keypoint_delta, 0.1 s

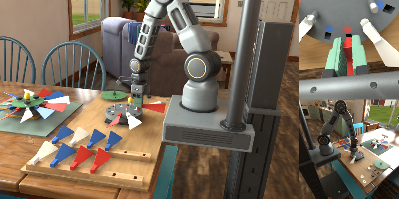R -33 495 1263, -1 100 0, 19 0 98, 13. Base. Camera 1353, 1 35 94, 100 -4 0

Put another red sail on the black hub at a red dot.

R500505500502500512498500487 B500500500
